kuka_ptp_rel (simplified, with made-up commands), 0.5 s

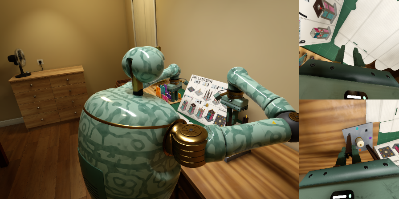R joints 104 41 -75 105 147 -135 -48, 486 -188 211, 0 0 -100, 30 95 0, 17. L joints 94 31 -67 60 121 -129 -15, 638 282 142, 1 0 -100, -100 -6 -1, 26. Torso joints 258. Base. Camera -297 -507 660, 61 69 -39, 73 -68 -6

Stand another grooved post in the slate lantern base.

R: PTP_REL {A1 -0.68, A2 -0.17, A3 -0.01, A4 0.13, A5 -0.26, A6 0.35, A7 -0.08}
R: GRIP(0.4)
L: PTP_REL {A1 0.01, A2 0.04, A3 -0.01, A4 0.09, A5 0.04, A6 -0.01, A7 0.06}
